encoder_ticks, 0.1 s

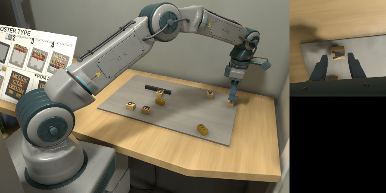R joints 38 56 -14 55 12 71 49, 545 -469 55, 0 0 -100, -99 16 0, 39. Torso joints 485. Base. Camera -306 -354 503, 83 24 -51, 28 -96 2
2476,2681,1884,2674,2188,2852,2607,39,485,0,0,2048

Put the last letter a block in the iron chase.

2476,2687,1886,2684,2189,2835,2600,39,485,0,0,2048
